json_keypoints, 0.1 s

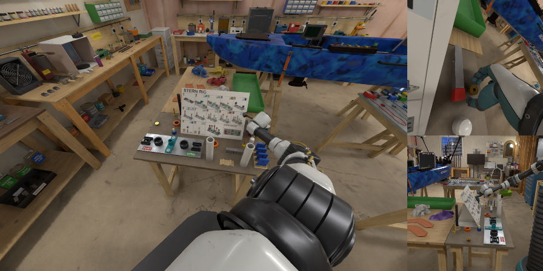R 296 -756 878, 0 1 -100, 17 -99 -1, 42, tips 15 18 124, 24 75 125, 6 76 125, -10 40 67, -22 39 60. Base. Head -41 47. Camera 50 -60 1546, 51 -45 -73, -66 -75 0
{"arm": {"points": [295.5, -756.5, 997.5, 290.5, -725.0, 877.8, 301.1, -786.2, 877.3], "thumb": [14.9, 18.3, 124.2], "index": [23.8, 75.3, 125.4], "middle": [6.0, 75.6, 125.5], "ring": [-10.0, 40.3, 66.6], "little": [-21.6, 39.4, 60.1]}, "base": [0.0, 0.0, 0.000], "head": [-0.720, 0.817]}

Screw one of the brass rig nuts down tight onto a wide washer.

{"arm": {"points": [295.2, -756.6, 997.9, 291.0, -729.7, 878.0, 300.0, -782.1, 877.7], "thumb": [14.9, 23.3, 124.2], "index": [23.8, 70.2, 125.4], "middle": [6.0, 70.6, 125.5], "little": [-21.3, 39.4, 60.2]}, "base": [-0.1, 0.1, 0.000], "head": [-0.717, 0.818]}
